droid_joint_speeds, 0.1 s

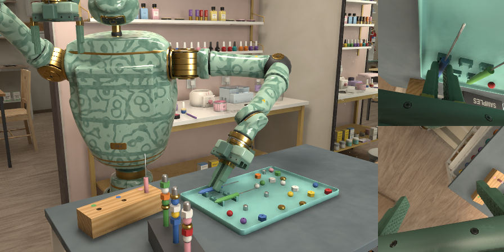R joints 143 23 -93 95 -93 125 -149, 403 -74 389, 0 0 -100, 0 100 0, 110. L joints 104 86 -119 113 113 -37 -28, 459 354 27, 40 -47 -79, 76 65 -1, 9. Torso joints 263. Base. Camera 1378 374 410, -97 -9 -23, -9 100 -1

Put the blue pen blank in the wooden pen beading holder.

[0.00, 0.00, -0.01, -0.01, 0.00, 0.00, -0.01, 0.00, 0.24, 0.07, 0.27, 0.17, -0.01, -0.64, 0.49, 1.00, 0.000, 0.000, 0.000, 0.00]
